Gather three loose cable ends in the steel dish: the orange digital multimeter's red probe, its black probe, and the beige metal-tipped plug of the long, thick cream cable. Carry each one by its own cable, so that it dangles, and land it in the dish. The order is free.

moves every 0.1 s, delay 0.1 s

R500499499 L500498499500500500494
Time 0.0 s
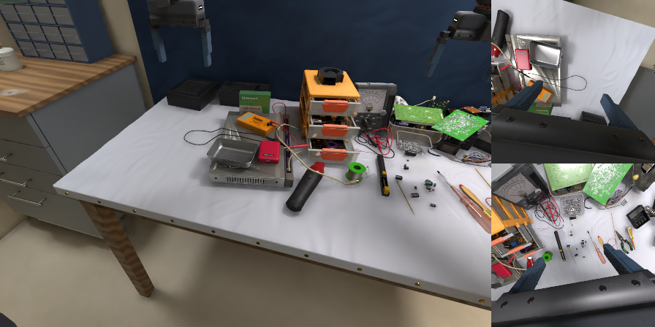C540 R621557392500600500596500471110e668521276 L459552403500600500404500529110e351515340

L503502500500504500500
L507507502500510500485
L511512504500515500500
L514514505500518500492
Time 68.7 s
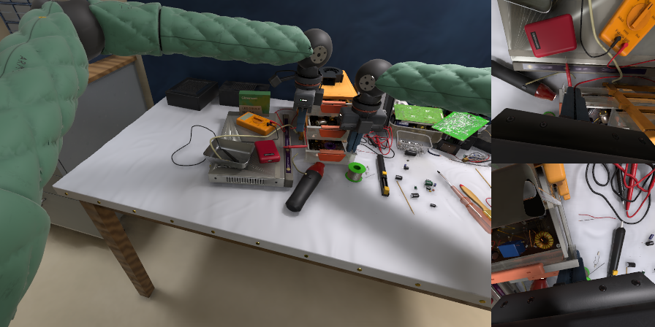C540 R575614397500600500599500490002e655542300 L536599402500600500529500596001e413526375

hold
hold
hold
L502497498500497500500
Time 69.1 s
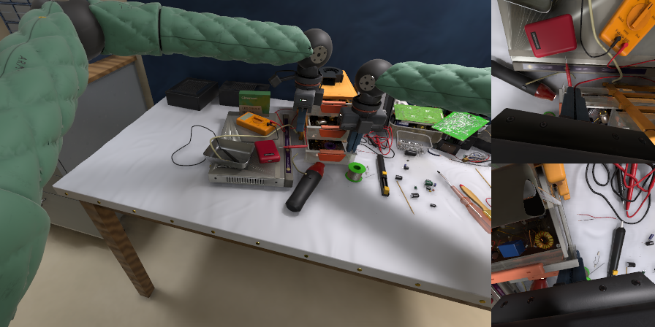C540 R575614397500600500599500490002e655542300 L536599402500600500529500596001e413526375

L504496498500495500500
L505496497500495500500
R501500499 L505496498501495500500
L505496498501495500500
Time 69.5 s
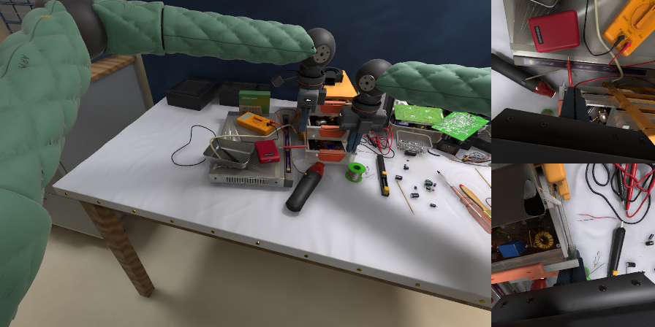C540 R575614397500600500599500490002e655542300 L537599402500600500523500597001e415525375

L505497498500495500500
L504497498500496499500e510502502
L504497498500497499500e510502502
L504497498e509503502
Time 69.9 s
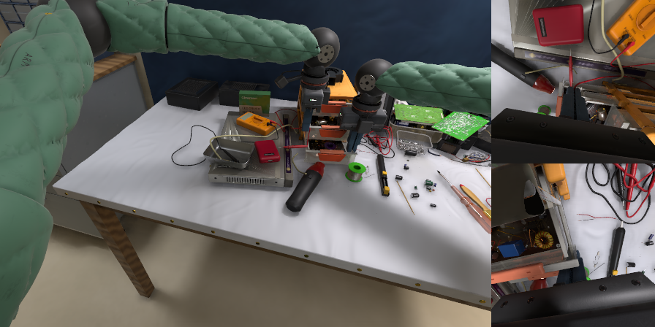C540 R575614397500600500599500490002e655542300 L539598401500600500516500599001e417524375

L505497498500499500500
L504497499
L504498499
L504498499
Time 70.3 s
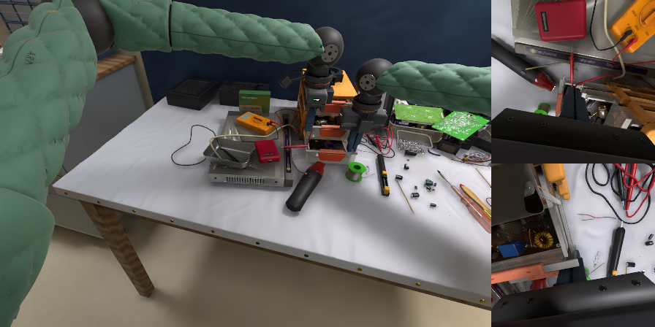C540 R575614397500600499599500490002e655542300 L541598401500600500515500599001e419523375

L504498498
L504498498
L504498498
L504498498
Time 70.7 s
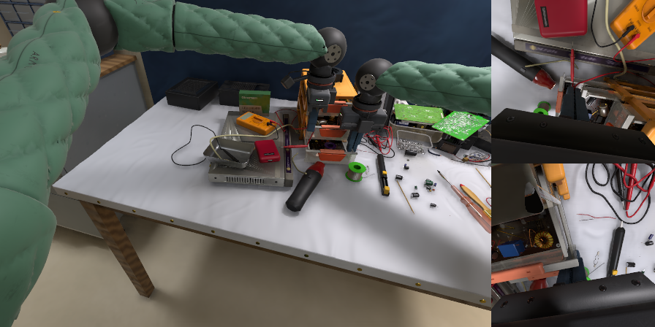C540 R575614397500600499599500490002e655542300 L543598401500600500515500599001e420524375

L503498498
L502497499
hold
hold
